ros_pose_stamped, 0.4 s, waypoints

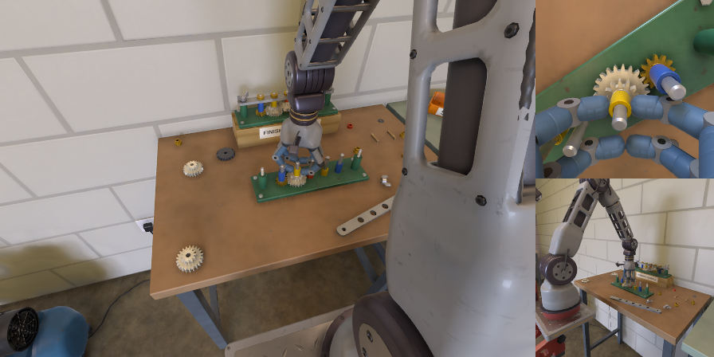R 724 -25 38, 0 0 -100, 52 86 0, 15, tips 19 -19 131, 18 13 131, -18 8 130, -18 -8 130. Base. Head -15 48. Camera 301 169 497, 65 -18 -74, -26 -97 0
pose: {position: {x: 0.7245, y: -0.0248, z: 0.0377}, orientation: {x: -0.268, y: -0.964, z: 0.001, w: 0.002}}
gripper: {position: 0.0151}
thumb: {thumb_x: 0.0188, thumb_y: -0.0185, thumb_z: 0.1313}
index: {index_x: 0.0184, index_y: 0.0126, index_z: 0.1312}
middle: {middle_x: -0.0184, middle_y: 0.0080, middle_z: 0.1296}
ring: {ring_x: -0.0184, ring_y: -0.0078, ring_z: 0.1297}
base: {forward: 0.0000, left: 0.0000, turn_left: 0.000}
head: {pan: -0.265, tilt: 0.829}

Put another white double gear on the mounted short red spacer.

pose: {position: {x: 0.7245, y: -0.0248, z: 0.0474}, orientation: {x: -0.268, y: -0.964, z: 0.001, w: 0.001}}
gripper: {position: 0.0379}
thumb: {thumb_x: 0.0188, thumb_y: -0.0294, thumb_z: 0.1311}
index: {index_x: 0.0184, index_y: 0.0265, index_z: 0.1310}
middle: {middle_x: -0.0184, middle_y: 0.0261, middle_z: 0.1306}
ring: {ring_x: -0.0184, ring_y: -0.0259, ring_z: 0.1307}
base: {forward: 0.0000, left: 0.0001, turn_left: 0.000}
